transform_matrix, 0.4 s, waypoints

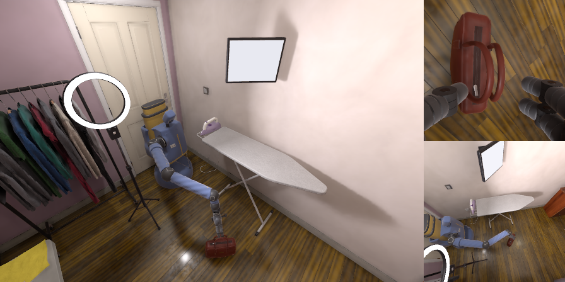R 1109 -426 384, 33 -19 -92, 64 -67 37, 66, tips 0 -45 177, 15 43 178, -15 43 178. Camera 1464 -1002 1839, -49 65 -59, 80 60 0
matrix: 0.692 0.640 0.334 1.109 0.715 -0.672 -0.194 -0.426 0.101 0.373 -0.922 0.384; gripper: 0.066; thumb: 0.000 -0.045 0.177; index: 0.015 0.043 0.178; middle: -0.015 0.043 0.178

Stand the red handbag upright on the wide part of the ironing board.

matrix: 0.694 0.638 0.333 1.137 0.713 -0.674 -0.195 -0.437 0.100 0.373 -0.923 0.317; gripper: 0.049; thumb: 0.000 -0.035 0.177; index: 0.015 0.034 0.179; middle: -0.015 0.034 0.179
